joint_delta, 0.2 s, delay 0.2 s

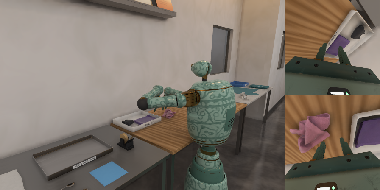R joints 68 25 -51 71 86 -112 66, 628 -222 118, 22 -1 -98, -5 100 -2, 47. L joints 87 45 -75 123 101 -106 38, 478 145 223, 38 -12 -91, 89 33 33, 38. Torso joints 323. Base. Camera -553 1325 706, 68 -70 -22, -71 -70 -1

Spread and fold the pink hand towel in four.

R498499511457483529525500 L502532507545508508525500
